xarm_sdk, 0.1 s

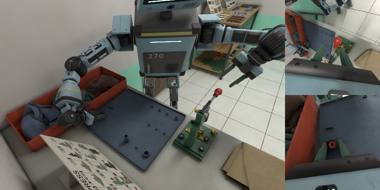R 391 -389 24, -67 48 -57, 58 81 0, 38. L 429 258 283, -15 -51 -85, 55 67 -50, 47. Base. Camera 1027 -79 701, -77 -6 -64, -4 100 -5
right.set_servo_cartesian([391.5, -389.0, 24.2, -179.6, -55.3, 143.9])
right.set_gripper_position(293)
left.set_servo_cartesian([428.7, 258.0, 283.1, -149.4, 10.4, 147.1])
left.set_gripper_position(365)
base.move(0.0, 0.0, 0.0)

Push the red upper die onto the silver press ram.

right.set_servo_cartesian([391.4, -388.8, 22.0, -179.6, -55.2, 143.9])
left.set_servo_cartesian([428.6, 258.1, 283.1, -149.4, 10.4, 147.1])
base.move(0.1, 0.3, 0.0)
